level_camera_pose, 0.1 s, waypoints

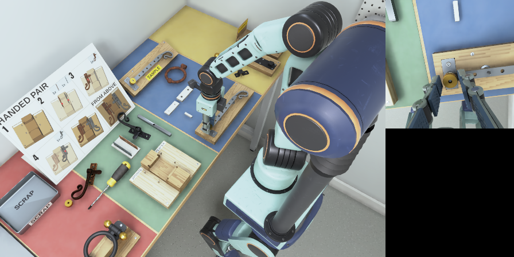R 55 981 666, 0 100 0, 46 0 89, 31. Base. Camera 1045, 0 83 55, 100 1 0
R514745417500600500546500589031 B500500500

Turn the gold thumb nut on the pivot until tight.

R514745417501600499498501600031 B500501500
